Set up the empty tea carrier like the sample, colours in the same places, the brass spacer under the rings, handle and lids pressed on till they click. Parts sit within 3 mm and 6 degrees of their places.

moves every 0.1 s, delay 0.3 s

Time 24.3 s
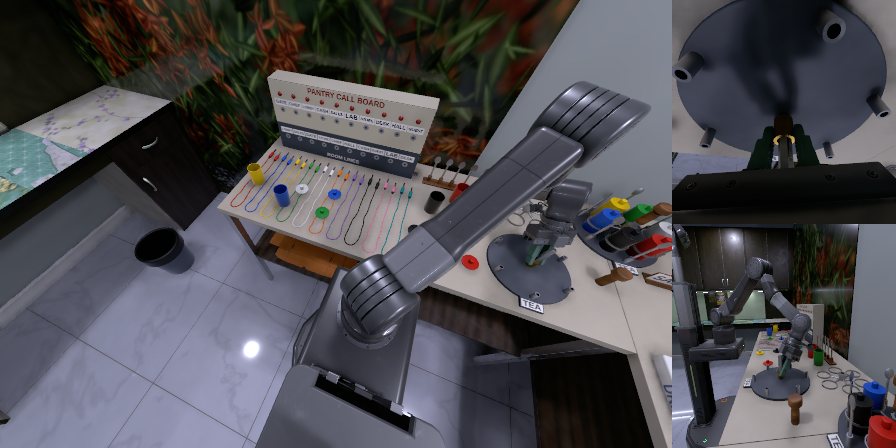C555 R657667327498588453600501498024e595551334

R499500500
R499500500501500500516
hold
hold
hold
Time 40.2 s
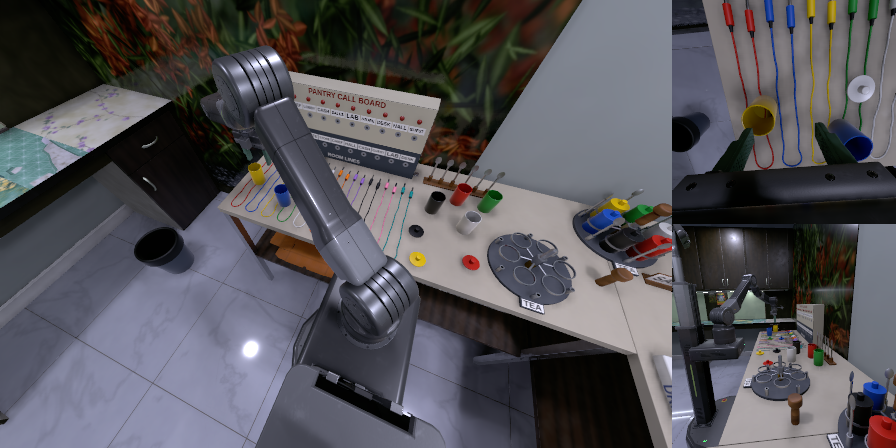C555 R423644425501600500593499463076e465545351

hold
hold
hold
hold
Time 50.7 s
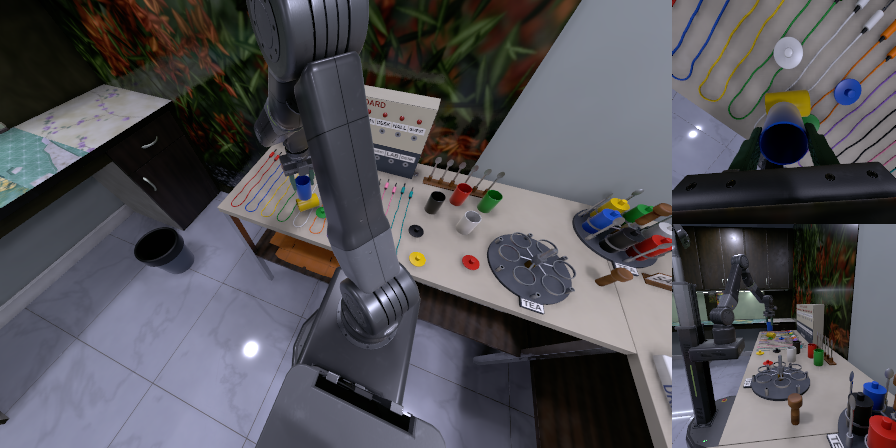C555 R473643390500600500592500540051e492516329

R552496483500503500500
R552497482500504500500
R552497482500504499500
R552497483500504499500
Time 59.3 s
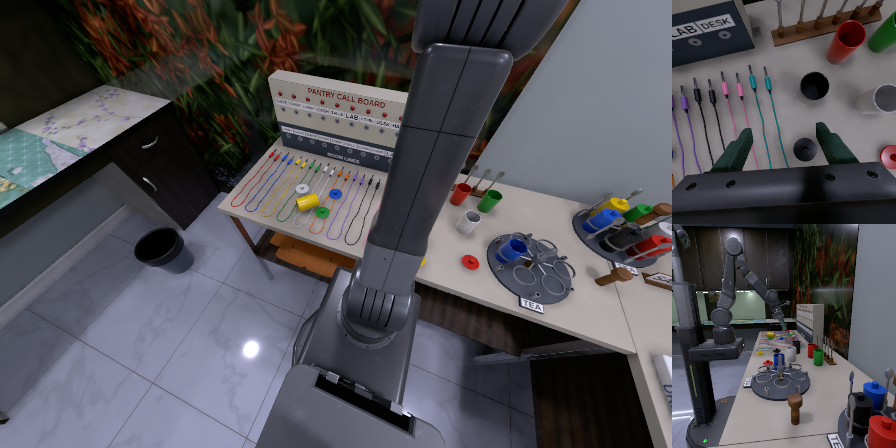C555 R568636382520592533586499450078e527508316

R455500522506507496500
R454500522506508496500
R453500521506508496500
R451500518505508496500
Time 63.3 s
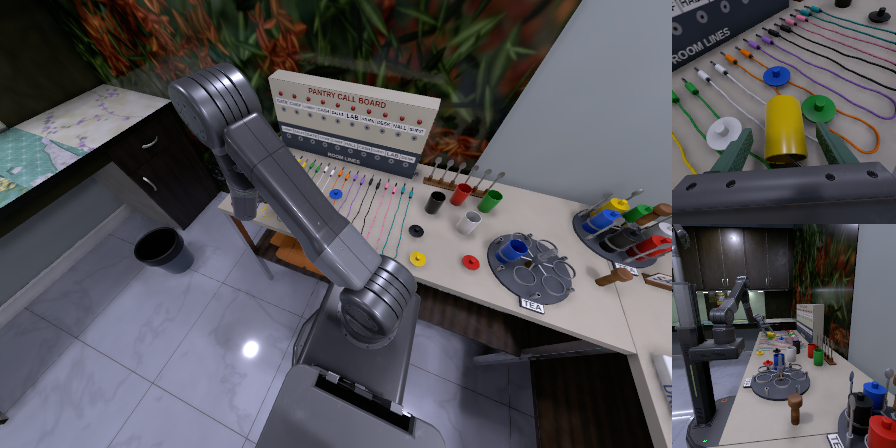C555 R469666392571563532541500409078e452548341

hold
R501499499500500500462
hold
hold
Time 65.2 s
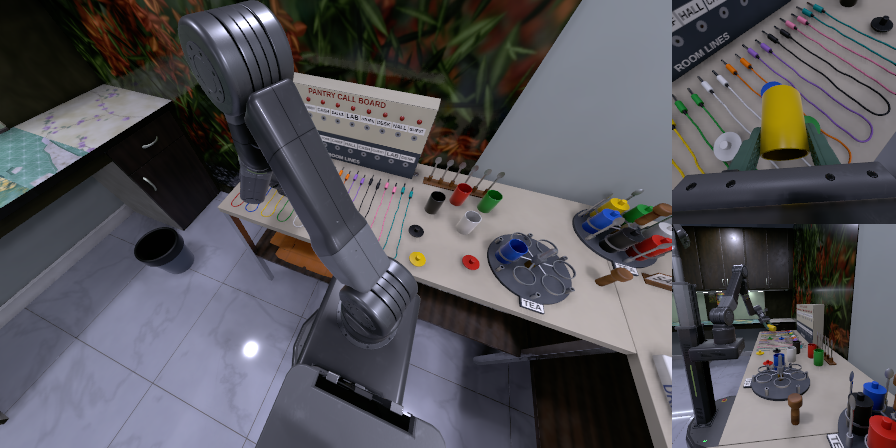C555 R478649390557577530547500412052e472526332

R553496487494496510500
R553496487494497510500
R553496487494497509500
R553496487493496509500
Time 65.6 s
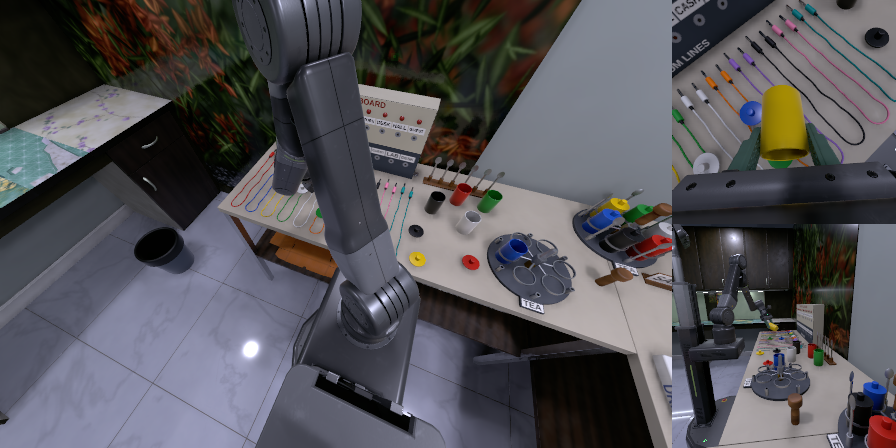C555 R499644385543586526552500415052e491516326

R553496487493496509500
R553496487493496509500
R553496487493496509500
R553496486493496508500
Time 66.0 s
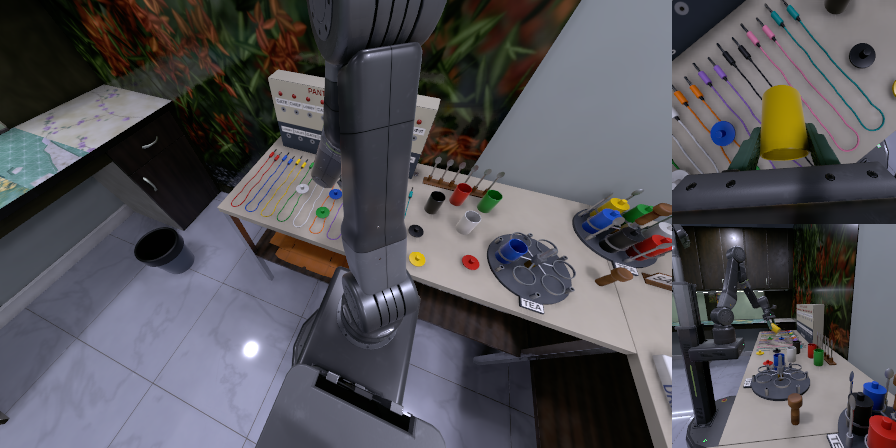C555 R519643380530593520556500417052e508510321

R552495486492496508500
R552495487492496508500
R553496487492496509500
R553496486491496509500
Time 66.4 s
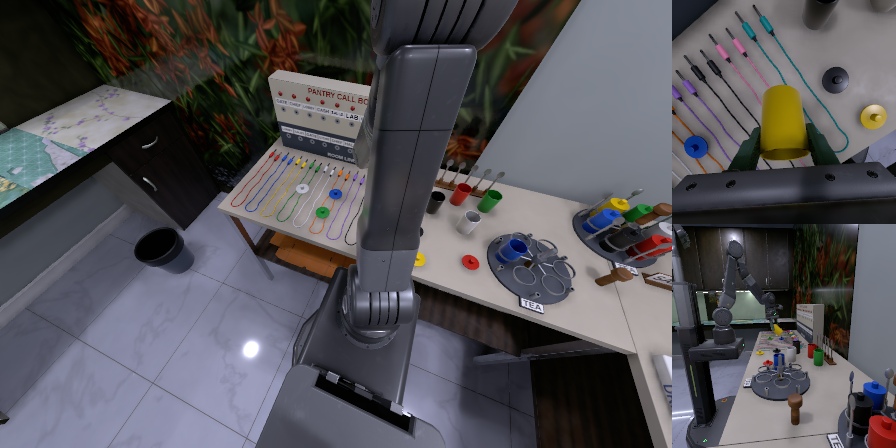C555 R545641374513599511562501421052e520508317

R553496486491496508500
R553495486491496508500
R553495486491496508500
R553495486491496508500
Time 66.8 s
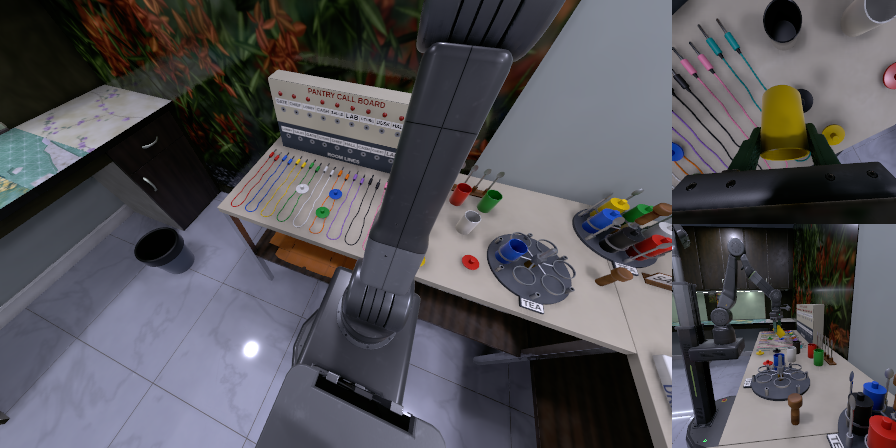C555 R567640368499600500566501425052e532510320

R553495486491496508500
R553495486490496508500
R552495486490496508500
R552495486491496507500
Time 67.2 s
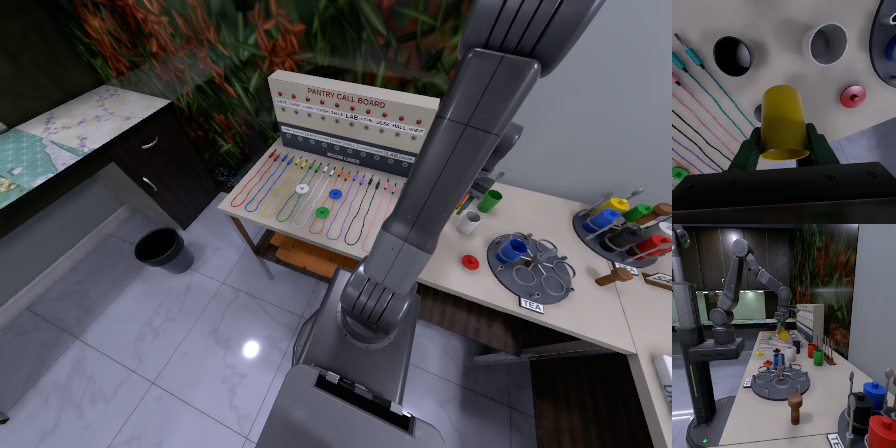C555 R591638362486598488570501429052e548515326

R552494486491496507500
R552494485491496507500
R552494485491496507500
R552494486491496507500
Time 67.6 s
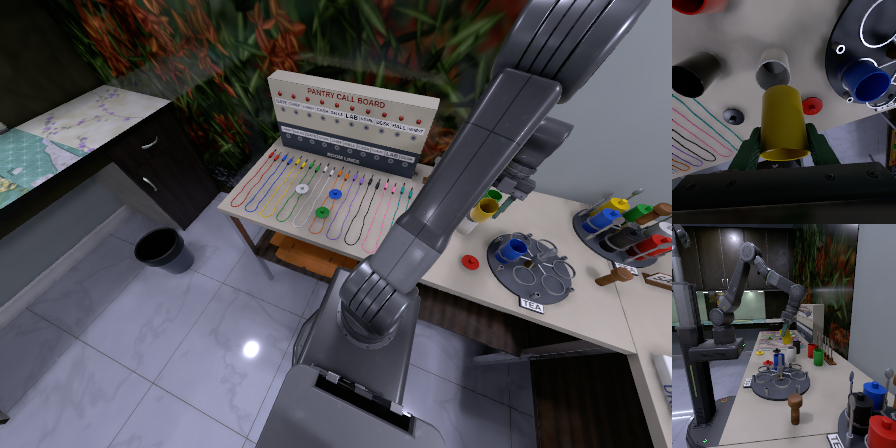C555 R614636356476593473574500433052e565525332

R550496487491496507500
R545499487491496506500
R533504490493497504500
R519507494496498502500
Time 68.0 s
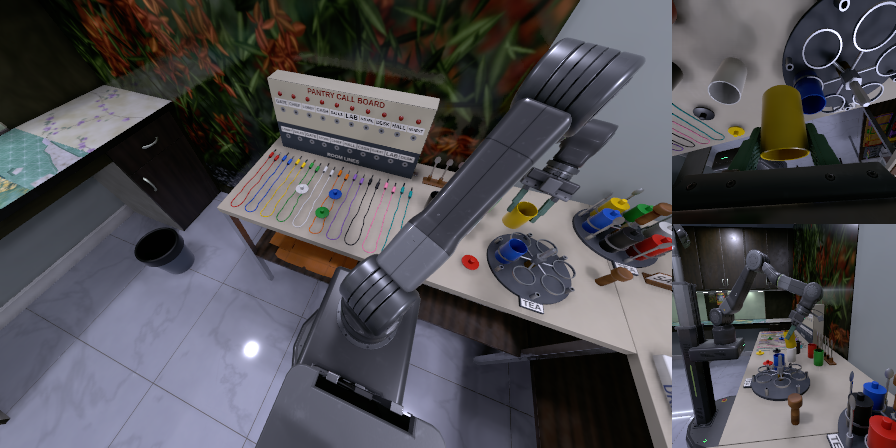C555 R637633350467585460578501438052e583540337

R507504497498499501500
hold
hold
hold
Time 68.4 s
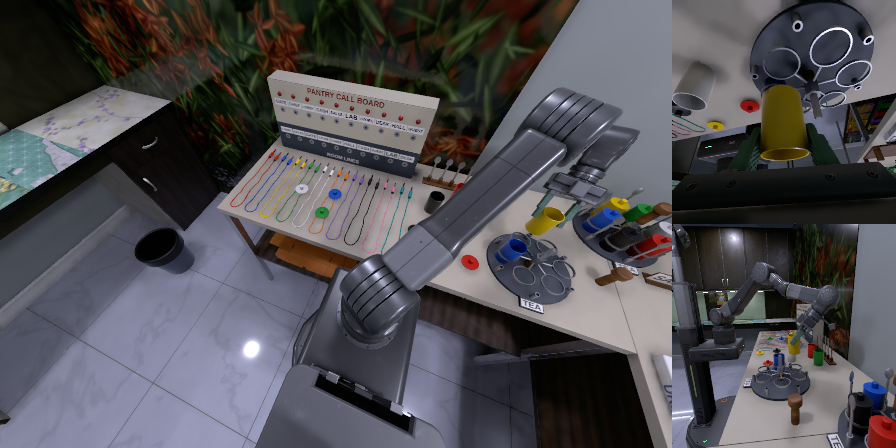C555 R652635346463578450581500441052e595556339

hold
R498499500
R497499500
hold
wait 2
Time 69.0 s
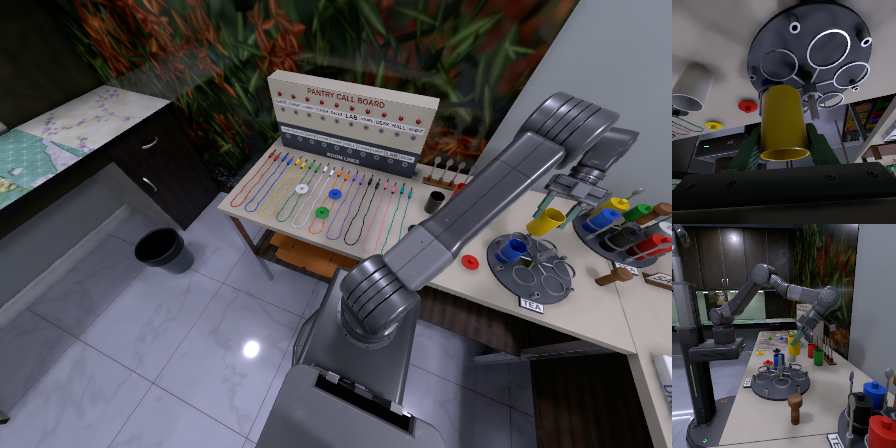C555 R653635345463578449581500441052e595557340

R499508500
R499519500499499500500
R499528500
R499531500
R498527500
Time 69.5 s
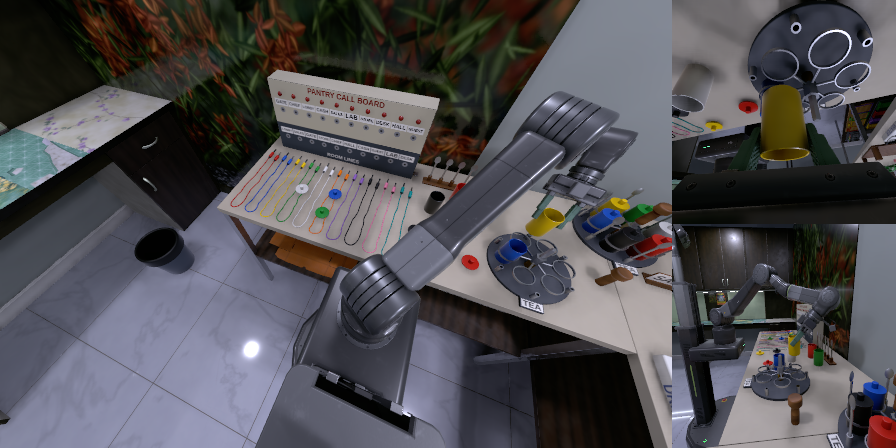C555 R653636346463578450581500441052e596558340

R498522500
R499520499500500500500
R499521499
R499517500
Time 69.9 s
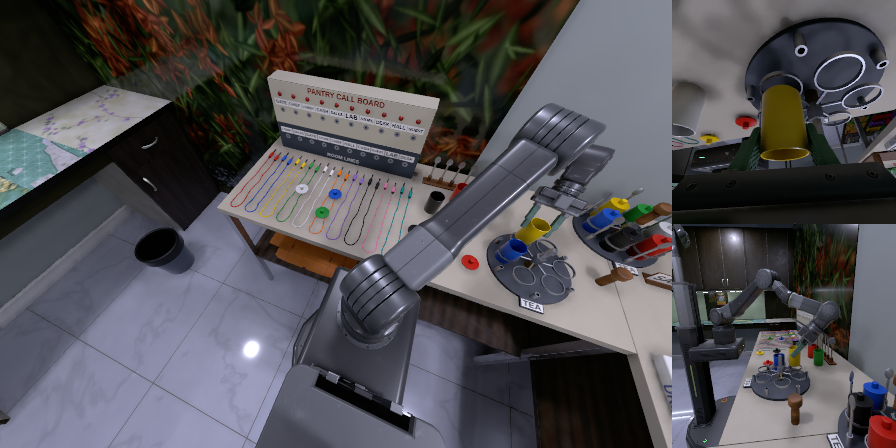C555 R652649346463577448581500442052e598564342

R499511500
hold
hold
R499500499
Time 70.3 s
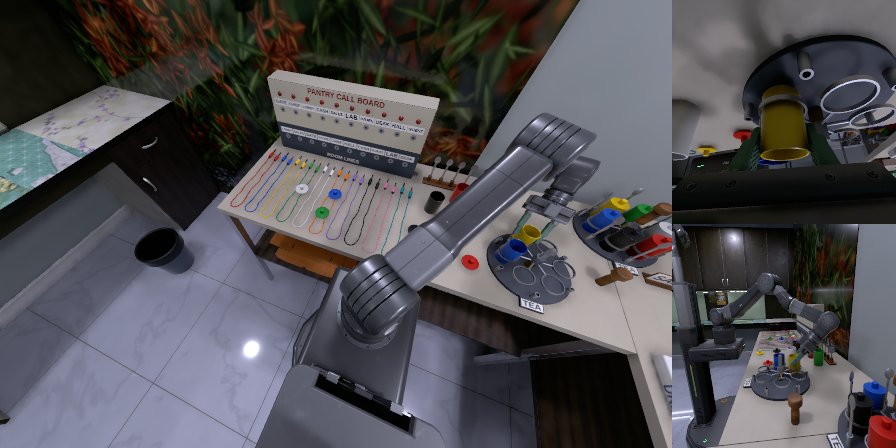C555 R652658346463577448581500442052e600569344

hold
R499500499500500500512
hold
hold
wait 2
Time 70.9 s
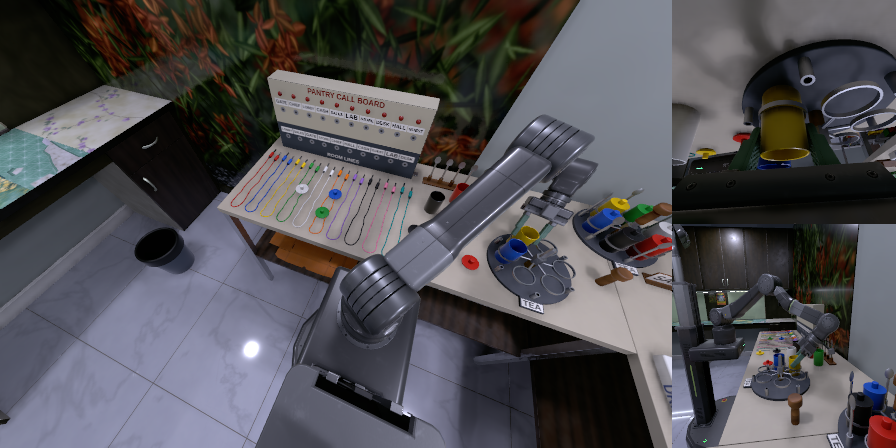C555 R653659346463577448581500442052e600569344

hold
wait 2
R499489500
R499478500
R498469500
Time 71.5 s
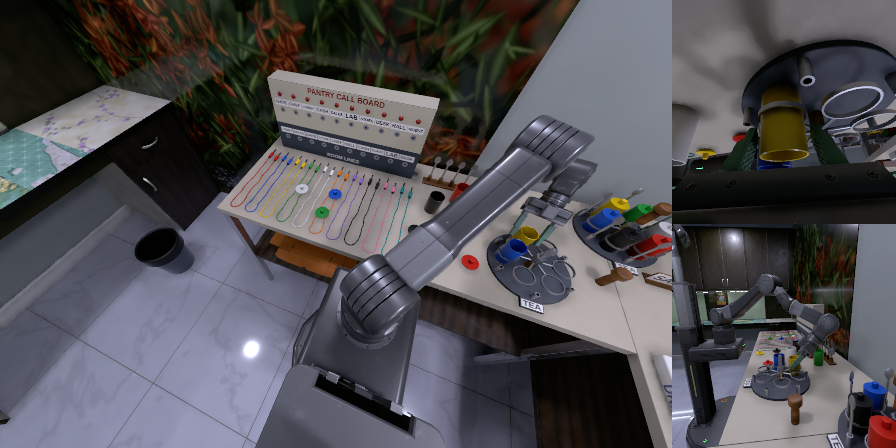C555 R652660346463577448581500442064e600569344

R497465500
R492470503502501498500
R485479509504500497512
R473488518507500495500
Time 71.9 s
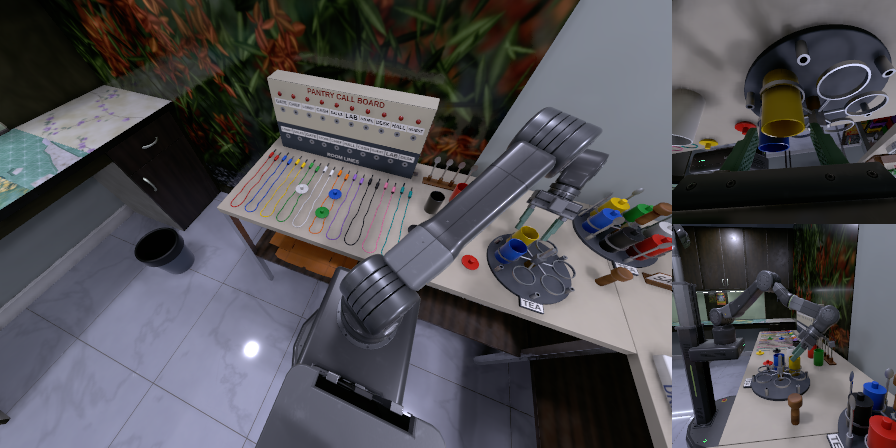C555 R652650346463577448581500442064e598565343

R463494525509500493500
R457498528511500492500
R456501530512500492500
R456502530512500492500
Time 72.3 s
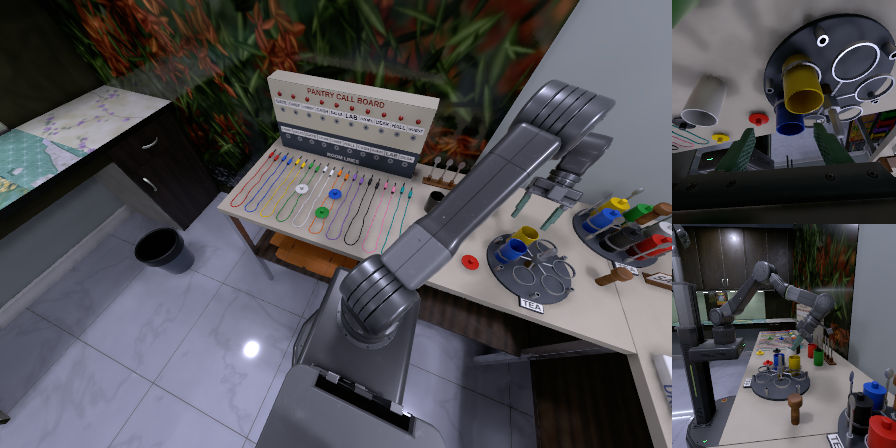C555 R644642352468583455581500442076e591553342

R456502530511500492500
R456501531511500492500
R456501531512501492500
R456501530512500492500
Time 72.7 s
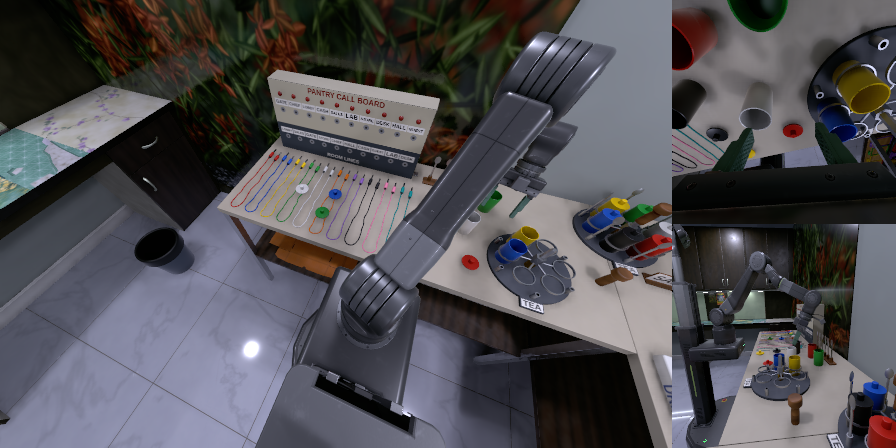C555 R625643365479593469581500442076e575538341

R456501529512500493500
R458500528511500493500
R462500526510500493500
R471500520508500495500
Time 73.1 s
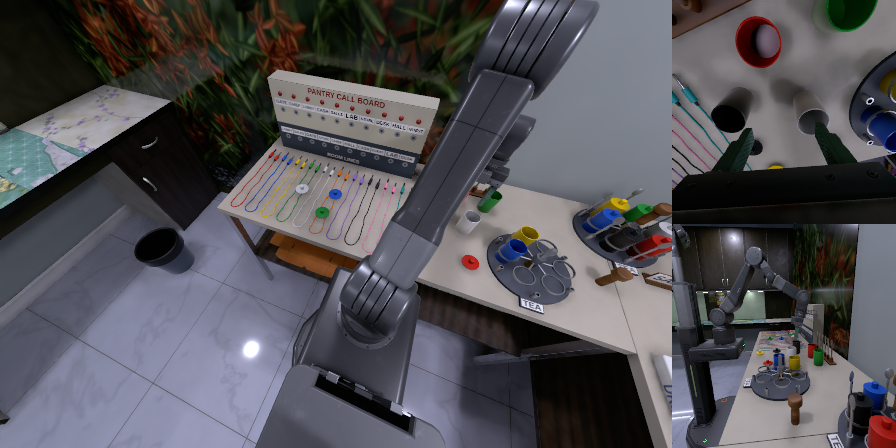C555 R607644378490599486581499442076e560528341

R481500513505500497500
R491500506
R497499501501500500500
hold
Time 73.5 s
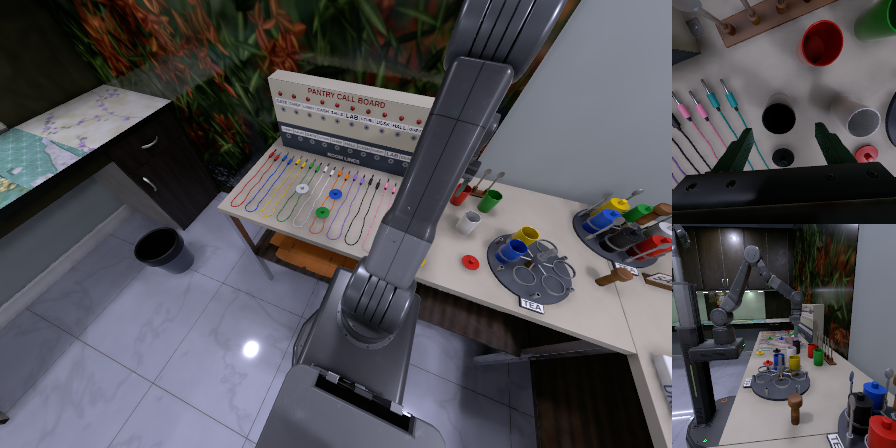C555 R593644388499600499581500442076e548522339

hold
hold
hold
R500500499
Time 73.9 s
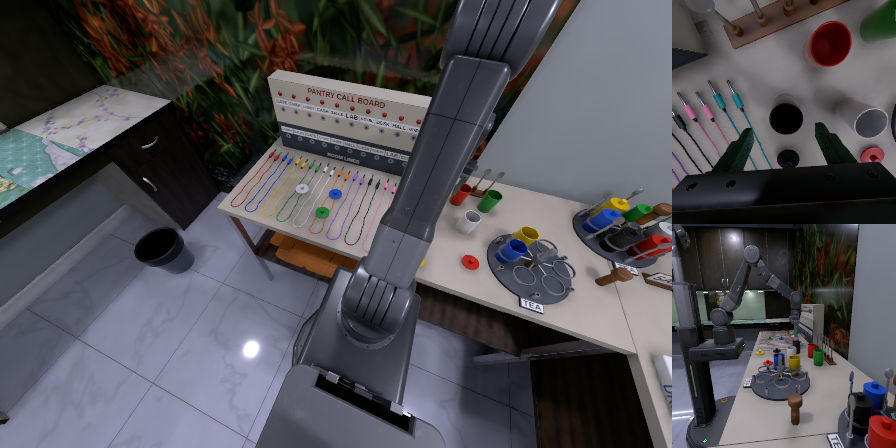C555 R591644389500600500581500442076e546522339

R500500498
hold
R500499499
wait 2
R500509499
R500520498
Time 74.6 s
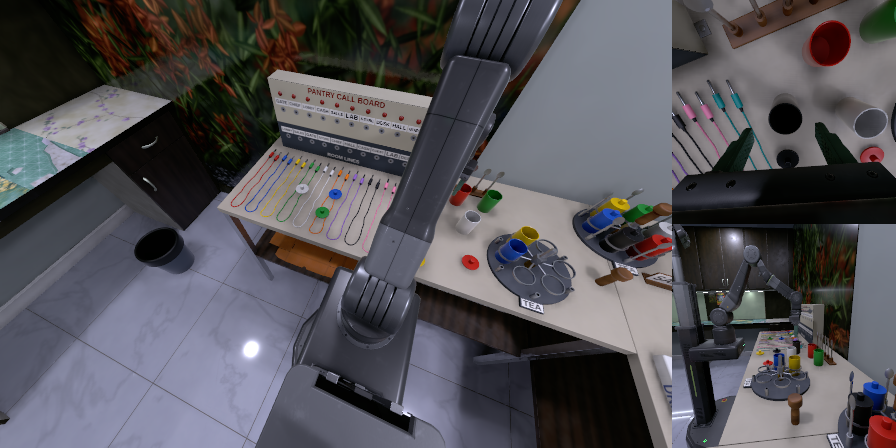C555 R591644389500600500581500442076e547522339

R500529498
R500532499
R500528499
R500519499
R499508499
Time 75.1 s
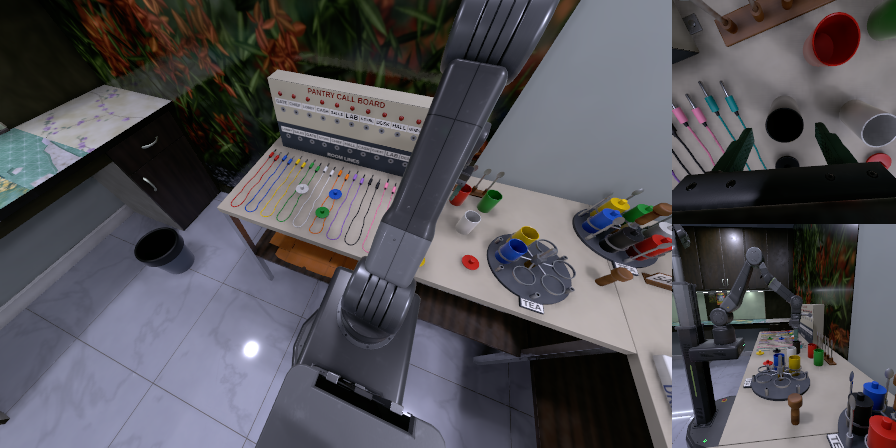C555 R592650389500600500581500442076e549525343

R499502499
hold
R500499499500500500468
hold
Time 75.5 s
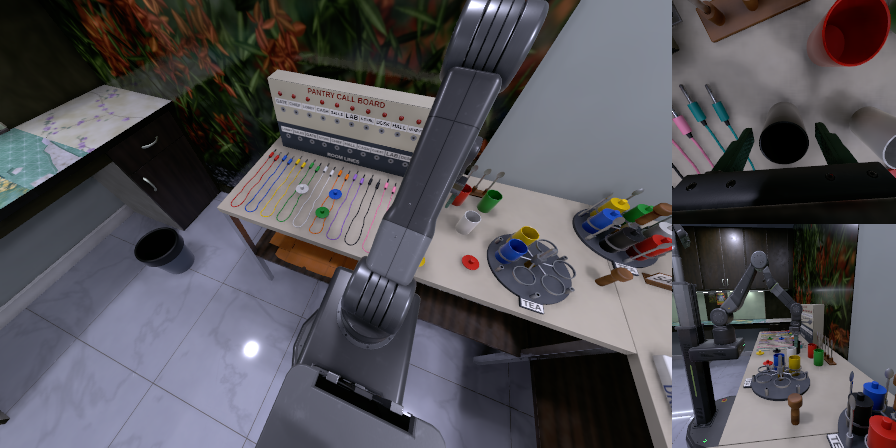C555 R592661389500600500581500442076e552529348

hold
hold
hold
hold
hold
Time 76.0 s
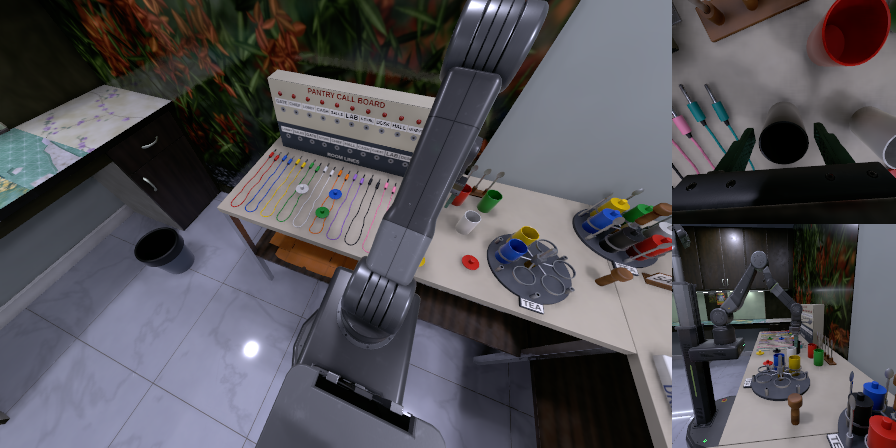C555 R592661389500600500581500442062e552529348

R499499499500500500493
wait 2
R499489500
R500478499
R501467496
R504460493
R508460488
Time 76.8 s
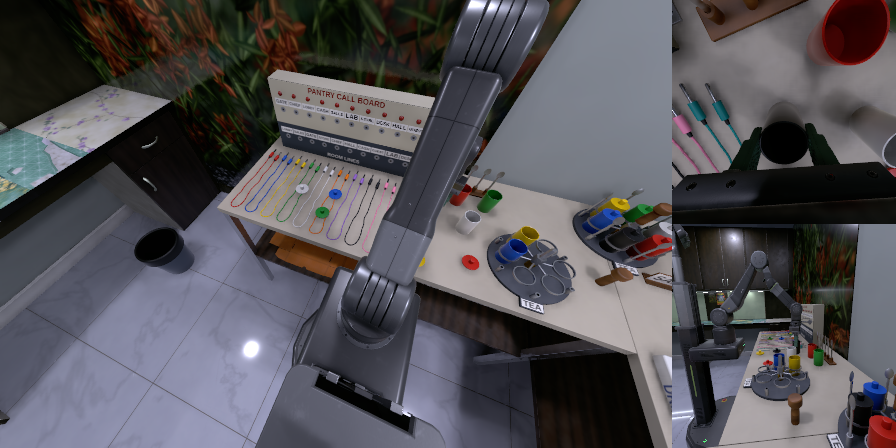C555 R591660389500600500581500442051e551529347

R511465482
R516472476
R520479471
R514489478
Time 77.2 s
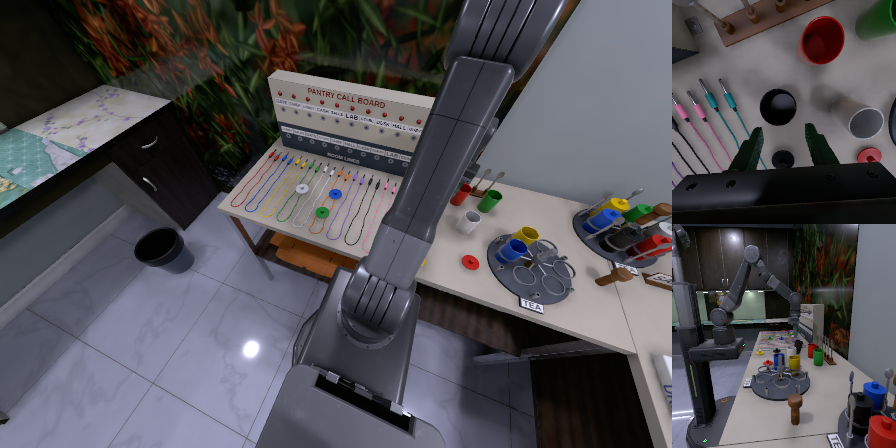C555 R594644386500600500581500442051e548521338

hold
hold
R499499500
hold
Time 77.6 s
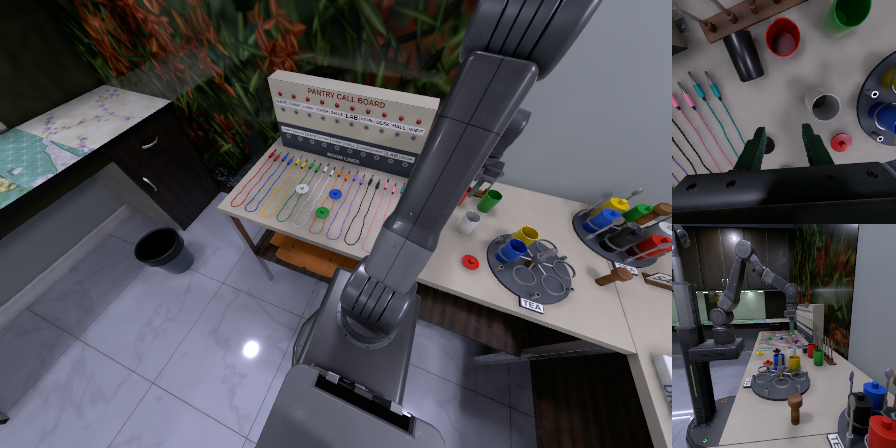C555 R601635376500600500581500442044e548517329

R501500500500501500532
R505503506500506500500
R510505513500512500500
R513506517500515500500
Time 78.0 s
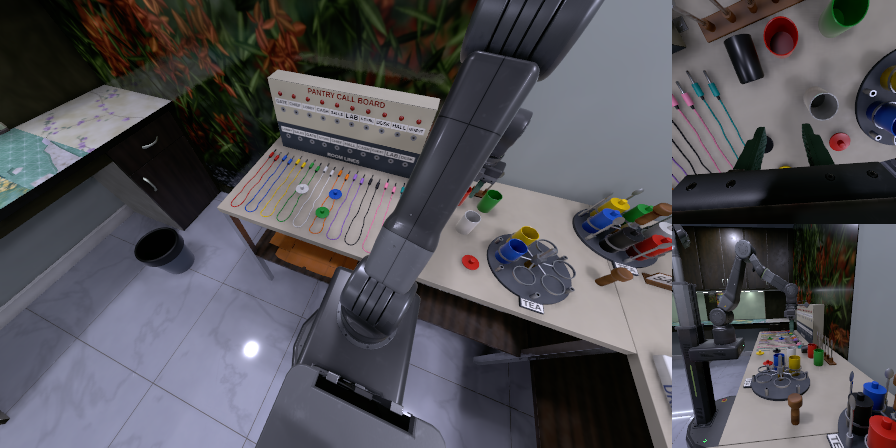C555 R601635376500600500581500442044e548517328

R515507519501516500500
R515507519501517499500
R515507519500517499500
R515507519500517500500
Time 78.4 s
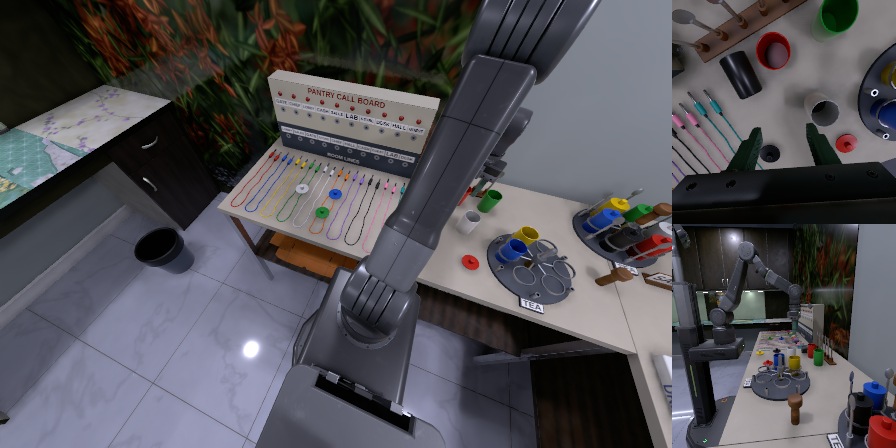C555 R605637381499600500572500430065e551520333

R515507519500517500500
R515507519501517500500
R514507519501516500500
R512505516500514499500
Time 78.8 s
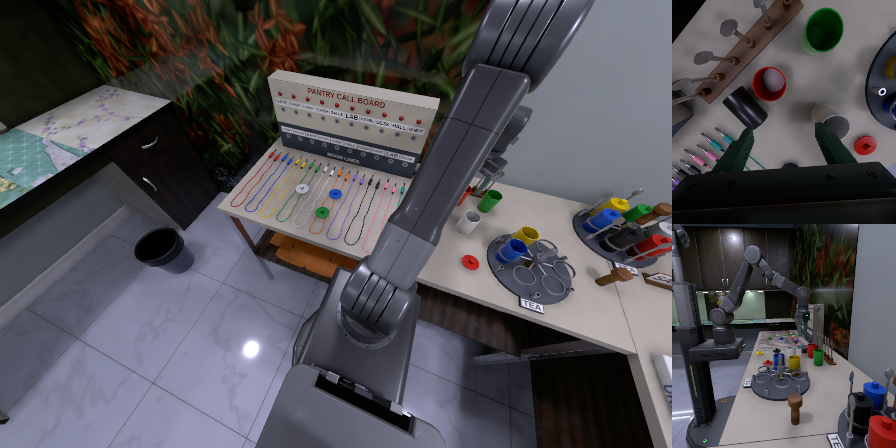C555 R612640389500600500551500414076e557526340

R509504512500510499500
R504501505500505500500
R501500501500502500500
hold
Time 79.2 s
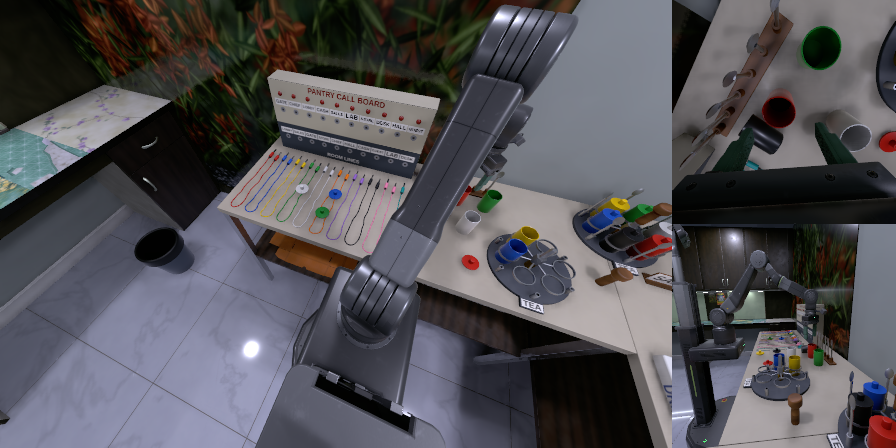C555 R618644398500600500529500404076e561532346

hold
R499509499
R498520499501500500500
R498529499
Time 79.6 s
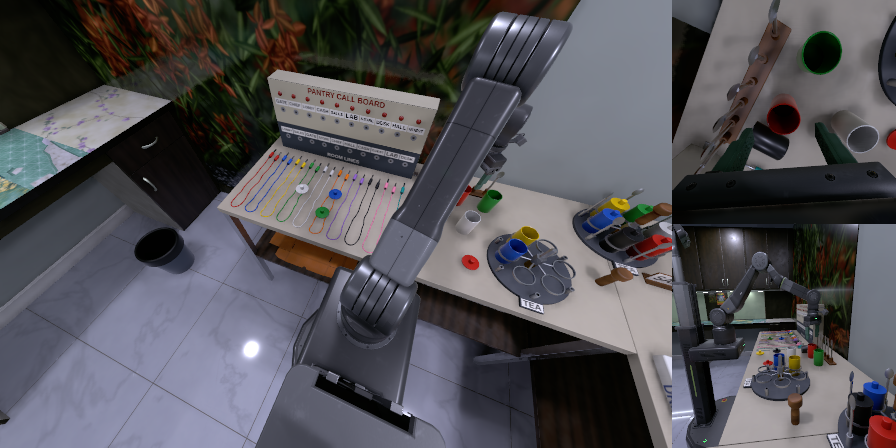C555 R619644399500600500524500403076e562534347

R499532499
R500527500
R499519499
R499509499
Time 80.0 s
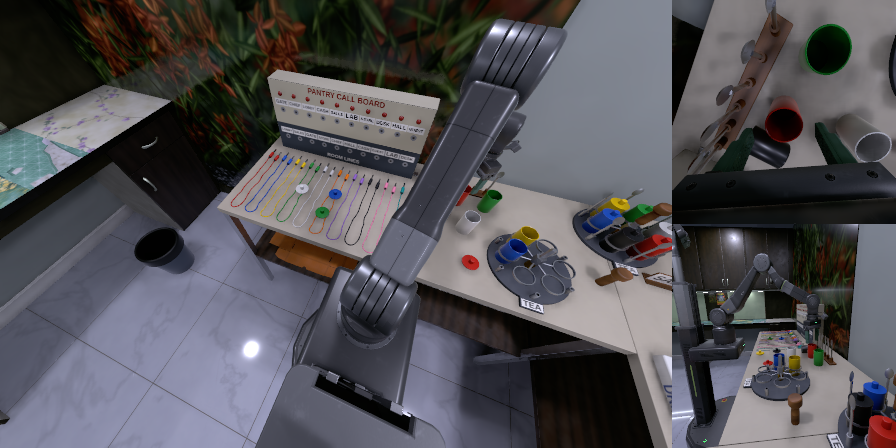C555 R619652399500600500524500403076e564537350

hold
hold
R499499499500500500464
hold
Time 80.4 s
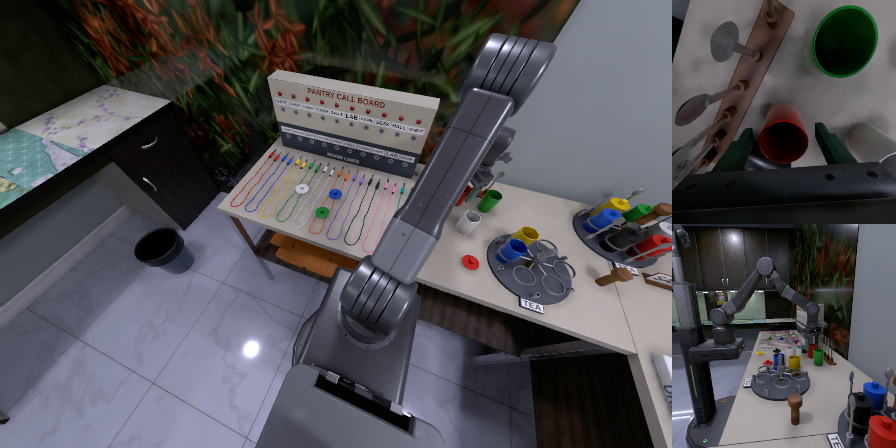C555 R619661399500600500524500403076e566541353

hold
hold
hold
hold
hold
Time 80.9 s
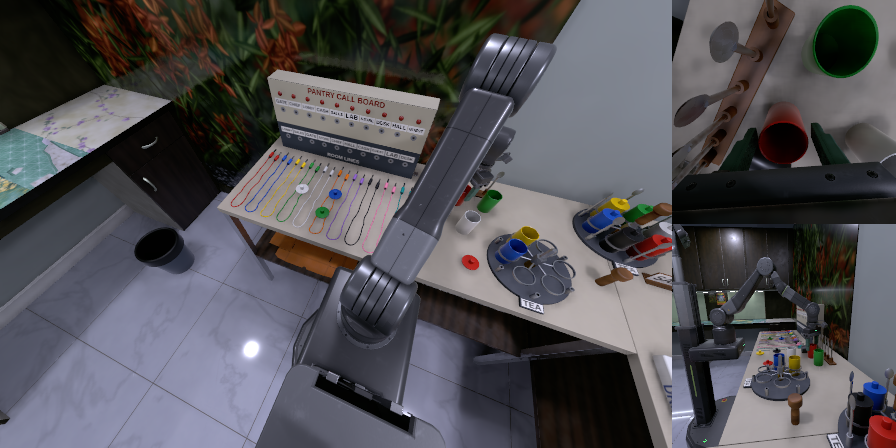C555 R619661399500600500524500403055e566541353

hold
R499488500
R499476499
R501465495
R504459490
R508460482
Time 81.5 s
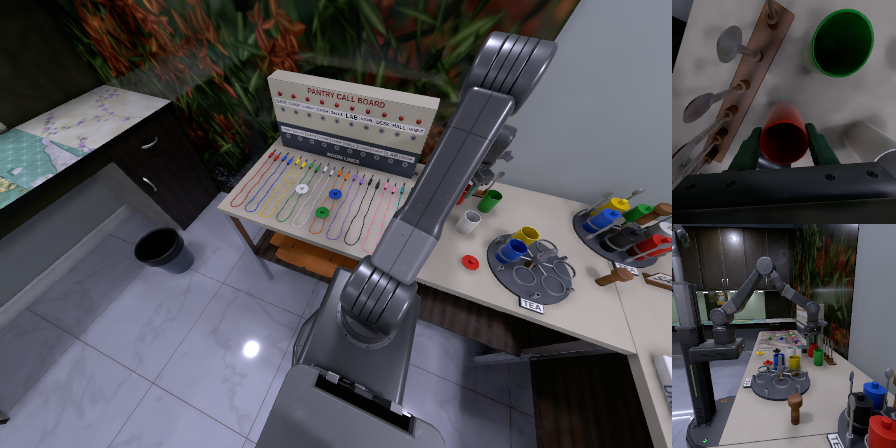C555 R619658399500600500524500403052e566540352

R511465473
R516473463
R519480456
R521486452
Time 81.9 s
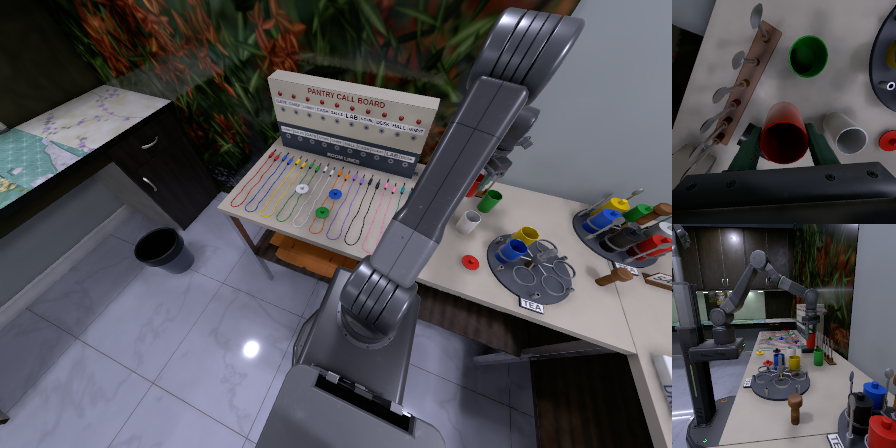C555 R622642393500600501524501403052e563532345

R521488450
R522489449
R522489448
R522490449
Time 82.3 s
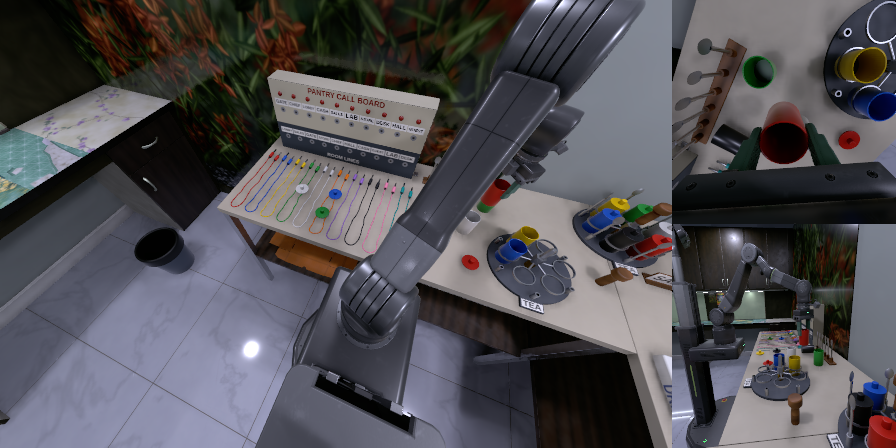C555 R630634374500600501524501403052e564526333

R522490449
R522490449
R522489449
R521489449
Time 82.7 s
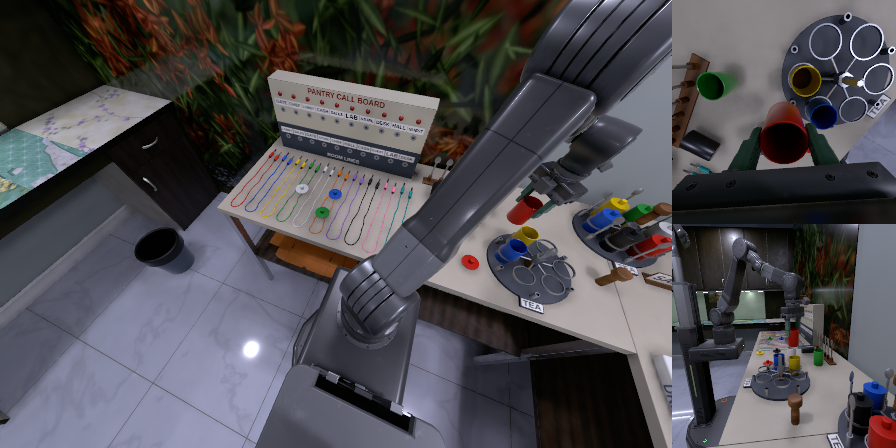C555 R640630352500600501524501403052e568522322

R521489449
R521492451
R520497453
R516508462
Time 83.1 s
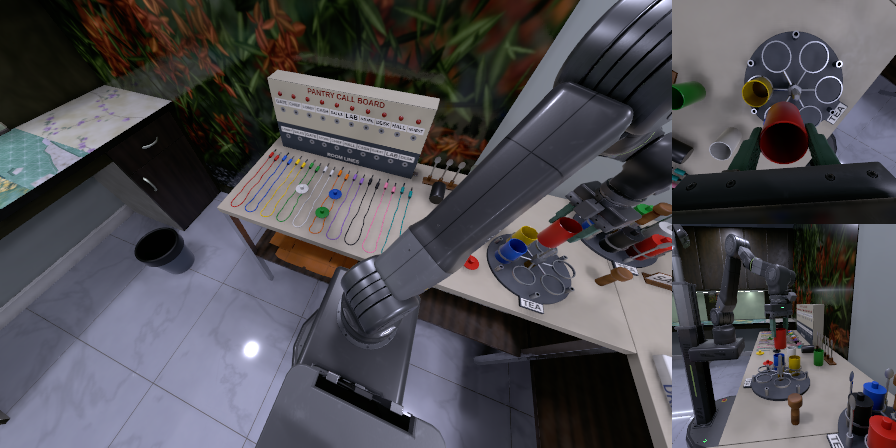C555 R649626333500600501524501403052e571521313

R511519472
R506523485
R502519494
R500511498
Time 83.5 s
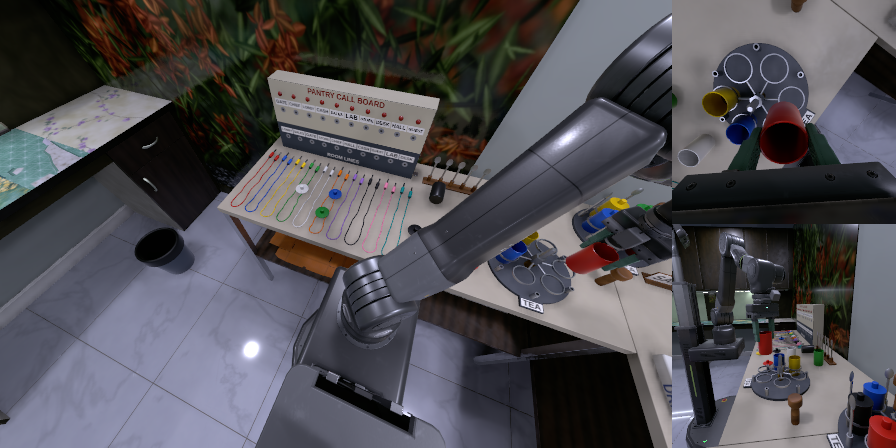C555 R659627312500600501524501403052e577523305

hold
hold
hold
hold
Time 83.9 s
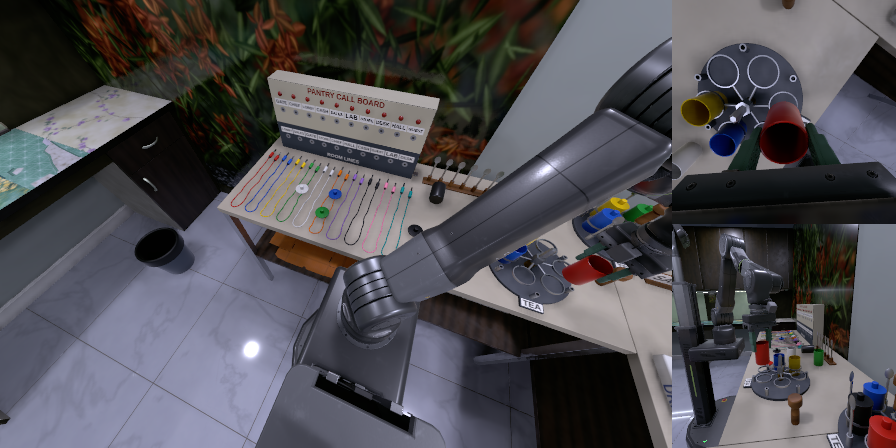C555 R660634309500600501524501403052e582526304

hold
R498498501
hold
R498499500
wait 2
R499508500
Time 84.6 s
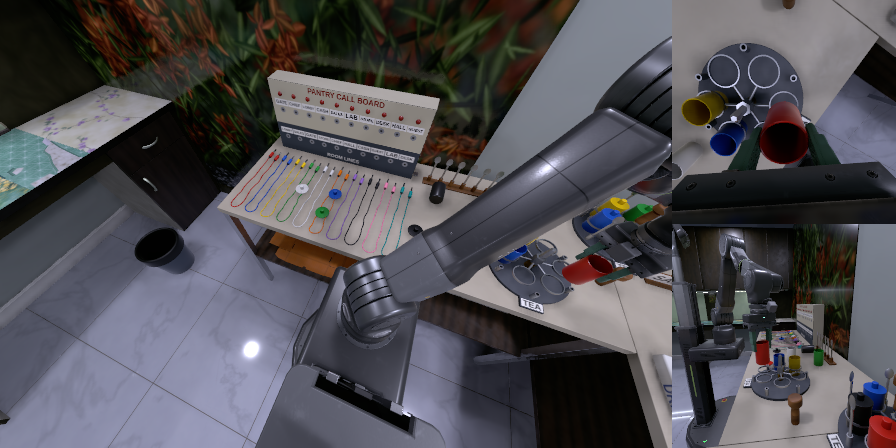C555 R660634309500600501524501403052e581526304

R499519500
R498528500
R498532500500500499500
R498528501
R499522501
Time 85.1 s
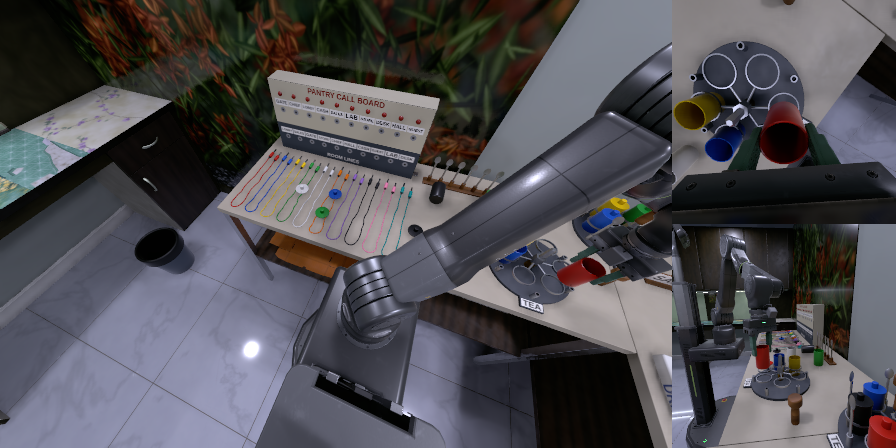C555 R660640309500600501524501403052e583527305

R498521500
R499522499
R499517499
R499511500
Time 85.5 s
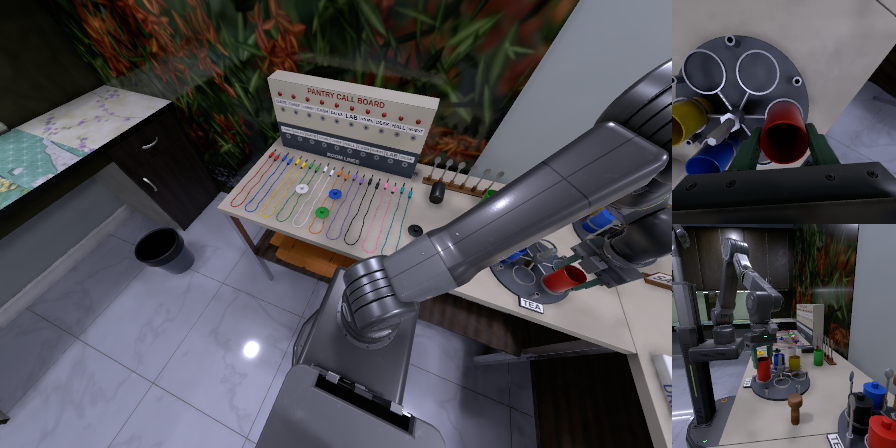C555 R660652310500600500524500403052e588532307

hold
R499501500
hold
hold
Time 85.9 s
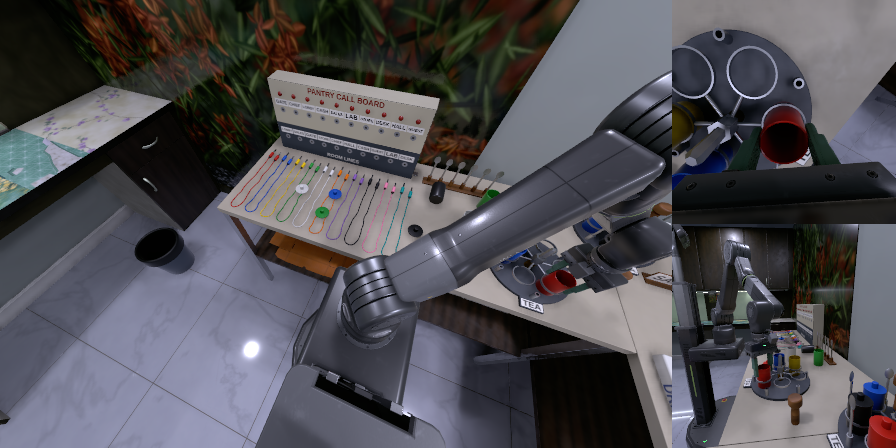C555 R659659309500600500524500403052e592535308

R499500500500500500512
hold
hold
hold
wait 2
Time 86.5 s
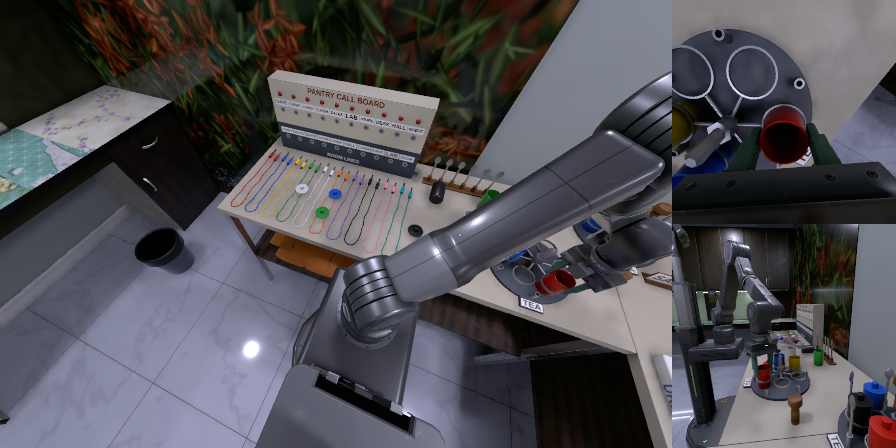C555 R660659310500600500524500403064e593536308

R499489499
R499477500
R498466501500498500500
R497461503500496500512
R492464510500494500500
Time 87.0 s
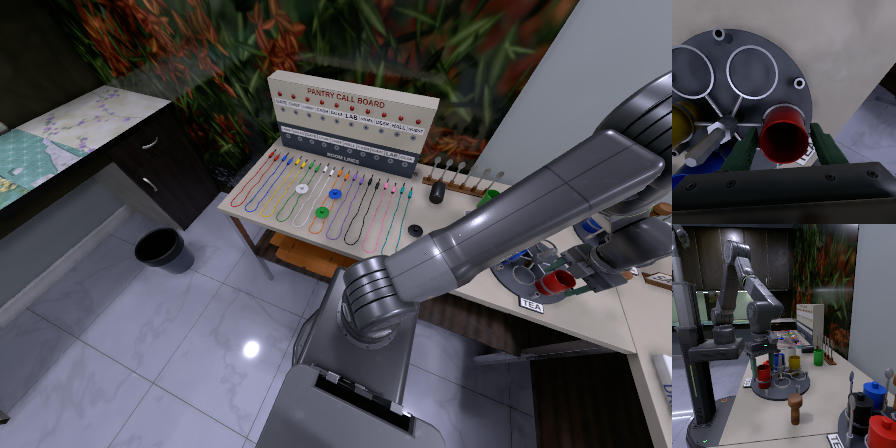C555 R659657309500600500524500403064e592535307

R487472519500492500500
R481484529500491500500
R476495537500490500500
R473502542500489500500
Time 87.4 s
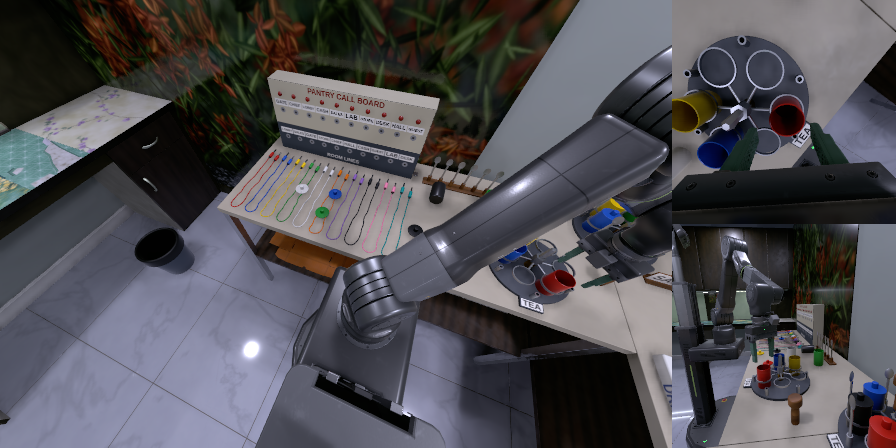C555 R658642312501600501530500404072e584528307

R471506544500489500500
R470508545500489500500
R471507545500488500500
R471507545500488500500
